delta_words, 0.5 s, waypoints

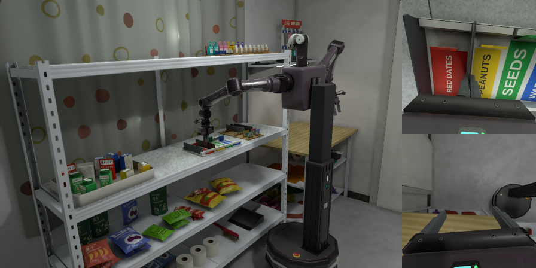R 1091 506 2405, 26 95 -16, -62 4 -79, 110. L 8 590 1964, 0 100 0, 77 0 64, 3. Base. Camera 633, -1 26 97, 100 5 0

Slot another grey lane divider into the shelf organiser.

R right 0 L right 1 down 3 near 1 tipright 1 open 10 B500500500
